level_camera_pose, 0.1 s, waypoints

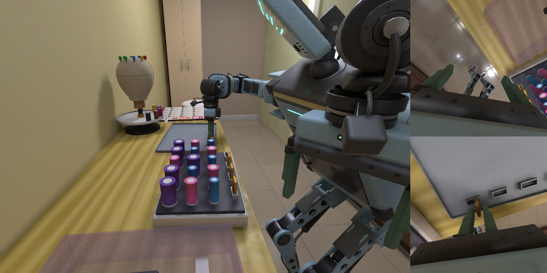R 20 349 912, 0 100 0, 15 0 99, 21. L 165 194 217, 0 100 0, -69 0 73, 110. Base. Camera 414, -1 38 93, 100 2 0
R505587478500600500515500599021 L541549304500600500431500573110 B500500500

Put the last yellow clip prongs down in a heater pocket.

R505589478500600500515500599021 L541549304500600500432500573110
